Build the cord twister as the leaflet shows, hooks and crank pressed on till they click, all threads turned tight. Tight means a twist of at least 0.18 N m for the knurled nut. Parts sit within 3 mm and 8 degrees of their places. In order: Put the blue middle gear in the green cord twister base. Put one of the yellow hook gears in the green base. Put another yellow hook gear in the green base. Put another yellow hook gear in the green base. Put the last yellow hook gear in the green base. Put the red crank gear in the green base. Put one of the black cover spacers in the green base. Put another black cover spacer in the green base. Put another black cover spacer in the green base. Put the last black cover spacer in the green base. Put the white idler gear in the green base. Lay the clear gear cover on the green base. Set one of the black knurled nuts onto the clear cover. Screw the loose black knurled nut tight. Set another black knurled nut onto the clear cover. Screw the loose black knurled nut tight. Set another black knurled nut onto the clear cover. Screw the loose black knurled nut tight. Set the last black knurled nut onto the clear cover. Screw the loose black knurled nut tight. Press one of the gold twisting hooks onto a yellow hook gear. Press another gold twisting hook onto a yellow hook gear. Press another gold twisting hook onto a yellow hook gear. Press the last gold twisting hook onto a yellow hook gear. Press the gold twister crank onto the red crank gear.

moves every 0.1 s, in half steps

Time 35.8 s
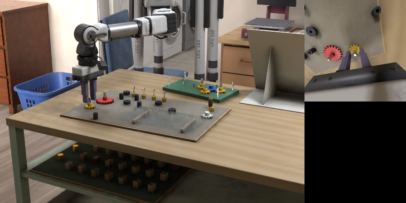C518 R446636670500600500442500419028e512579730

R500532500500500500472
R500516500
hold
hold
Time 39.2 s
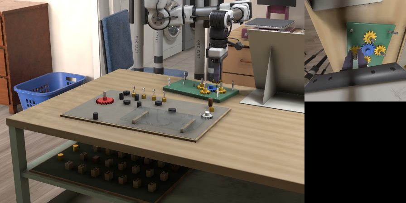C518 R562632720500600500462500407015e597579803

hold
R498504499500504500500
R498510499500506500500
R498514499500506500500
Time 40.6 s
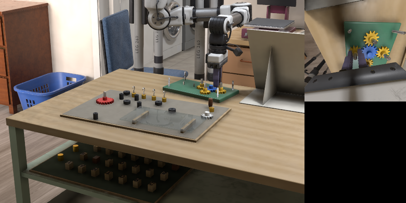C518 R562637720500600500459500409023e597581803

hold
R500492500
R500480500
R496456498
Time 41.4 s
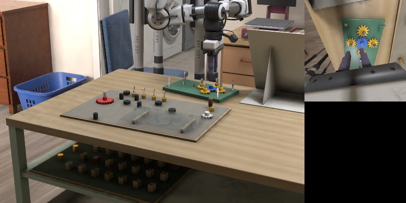C518 R557625718500600500459500409029e595574798

R364500455500498500500
R365500457
R367500458499496502500
R365500457499496502500
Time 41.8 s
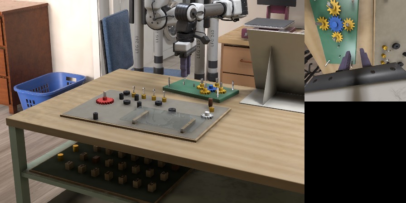C518 R528624709500600500461500408029e586572777

R365500457
R365500457500498500500
R365500457500496500500
R365500457
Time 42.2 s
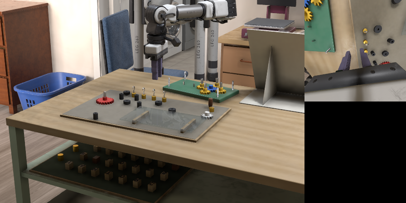C518 R501624700500600500463500407029e570570757

R367500458497498501500
R367500458497498501500
R367500458
R375502460500498500500
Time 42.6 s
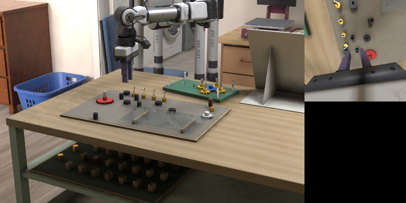C518 R474624692500600500465500406029e549569742

R389506464
R420514474499498502500
R458524485
R488524492
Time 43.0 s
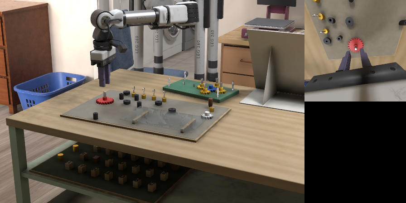C518 R457626686500600500466500406029e533571735

hold
R501504498
hold
hold
hold
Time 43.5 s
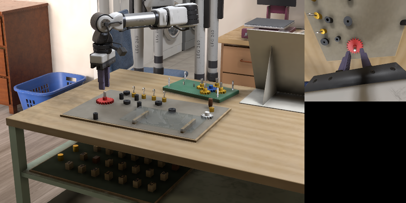C518 R457628686500600500466500406029e533572735

R502510501
R501522503
R501540503
R500550500
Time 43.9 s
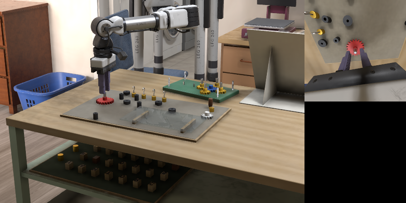C518 R457634686500600500466500406029e534574735

R500548500
R500534500500500500471
R500516500
hold
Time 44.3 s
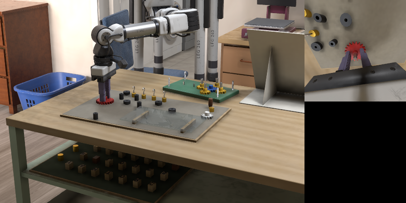C518 R457640686499600500466500406029e534577734

hold
R500500500
hold
R500498500
R500488500
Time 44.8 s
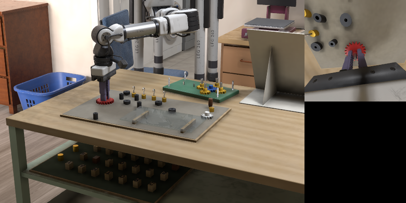C518 R457640686499600500466500406015e534577734

R500470500
R500442500
R506422505
R541432526500502500500
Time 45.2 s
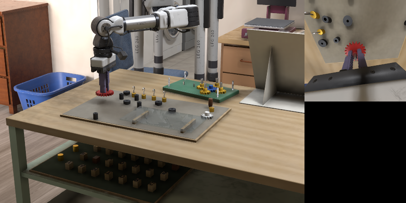C518 R457632686499600500466499406015e534573735

R579458548500504500500e585482535
R607484563500506500500
R614494568501508498500
R617500570503508499500
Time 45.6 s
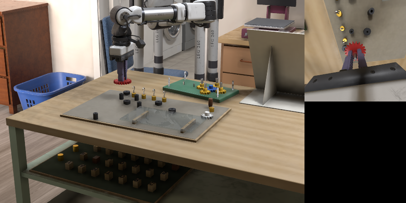C518 R476624697500600499462499407015e554570744

R617500572503508499500
R617500572502508501500
R617500572500508500500
R617502570503508499500
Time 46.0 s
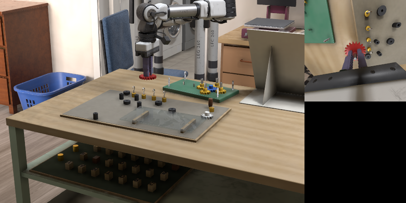C518 R496624710500600499458499409015e575570761

R617502570503508499500
R617502572503508499500
R615504571500508500500
R595516557500506500500
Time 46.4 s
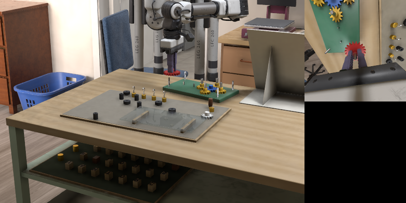C518 R522625725500600499453499412015e590572785

R569532541500504500500
R536540523
R514534509
R502520501
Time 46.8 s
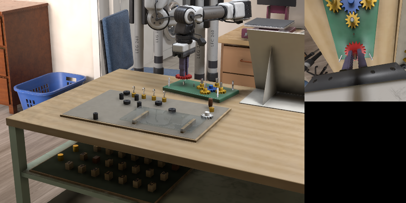C518 R531631731500600499451499413015e595577795

hold
hold
hold
R499506502
R501512503501500498500
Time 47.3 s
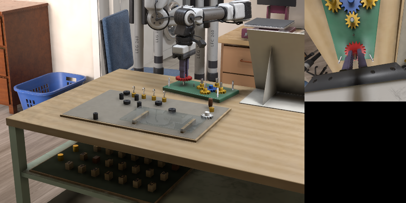C518 R531632731500600499451499413015e595578795

R501516503
R500518500
R498520499
R500522500
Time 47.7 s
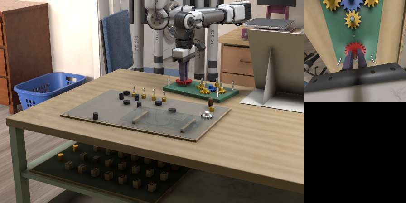C518 R531636731501600500451500413015e595579795

R500514500
R500506500
hold
hold
R500500500500500500513
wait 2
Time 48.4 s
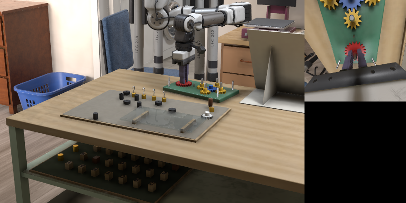C518 R531638731500600500451500413015e595580795

hold
hold
hold
R500494500
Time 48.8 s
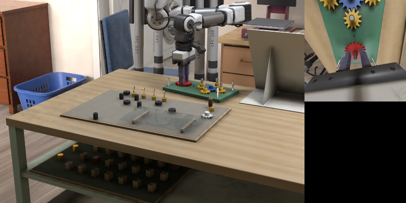C518 R531638731500600500451500413028e595580795

R500482500
R498458499
R495430496500498500500
R473430477500486500500
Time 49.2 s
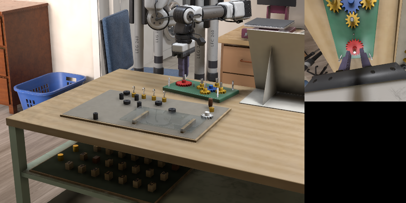C518 R531630731501600500451500413028e594576795

R439456445500468500500
R409486420501452503500
R399500409499442502500
R397500408500438500500
